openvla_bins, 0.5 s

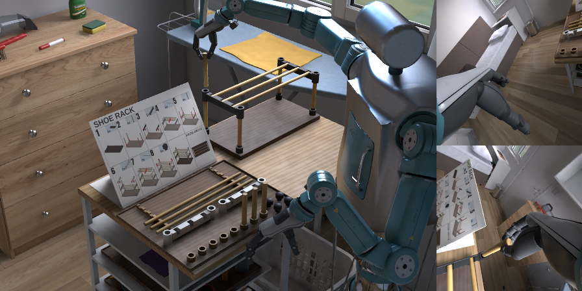R -46 -319 2480, 0 86 51, -100 -5 8, 7, tips 15 35 124, 24 59 126, 7 56 125. L 136 267 1727, 0 85 52, 98 -9 15, 96, tips 15 12 123, 21 -106 124, 4 -106 125. Base. Camera 1362, 0 -85 -52

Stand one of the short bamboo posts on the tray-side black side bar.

128 130 130 130 127 129 0 128 128 128 128 128 128 128 128 128 128 128 128 128 128 128 255 128 128 128 128 128 128 128 128 128 128 128 128
